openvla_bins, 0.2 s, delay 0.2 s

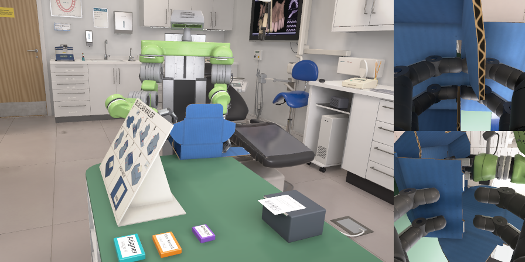R -95 -12 1324, 88 34 34, 41 -90 -15, 36, tips 18 -28 130, 18 24 129, -18 24 129, -18 -24 129. L 88 100 1407, -3 97 25, 97 -3 25, 0, tips 18 8 127, 18 -3 127, -18 -7 128, -18 7 128. Base. Camera 1216, 3 -96 -27

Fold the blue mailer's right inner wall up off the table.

147 128 133 125 125 137 80 128 128 128 128 128 128 128 128 128 128 128 128 128 128 128 128 128 128 0 128 128 128 128 128 128 128 128 128 128 128 128 128 128 128
